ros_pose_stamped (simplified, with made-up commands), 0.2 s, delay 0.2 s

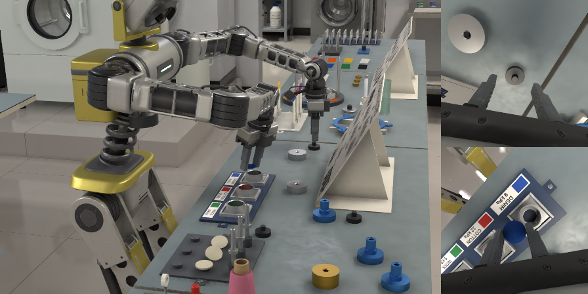R 316 78 890, -23 11 -97, 51 86 -3, 37. L 435 443 871, 0 0 -100, -21 98 0, 60. Base. Camera 768 -1701 1567, -27 91 -32, 96 28 -2
right_pose: {position: {x: 0.3162, y: 0.0784, z: 0.8901}, orientation: {x: -0.263, y: -0.956, z: -0.021, w: 0.127}}
right_gripper: {position: 0.0370}
left_pose: {position: {x: 0.4349, y: 0.4427, z: 0.8708}, orientation: {x: -0.106, y: 0.994, z: 0.000, w: 0.000}}
left_gripper: {position: 0.0601}
base: {forward: 0.0000, left: 0.0000, turn_left: 0.000}

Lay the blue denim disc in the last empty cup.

right_pose: {position: {x: 0.3208, y: 0.1128, z: 0.8695}, orientation: {x: -0.254, y: -0.957, z: -0.032, w: 0.138}}
right_gripper: {position: 0.0343}
left_pose: {position: {x: 0.4345, y: 0.4423, z: 0.8707}, orientation: {x: -0.106, y: 0.994, z: -0.001, w: 0.000}}
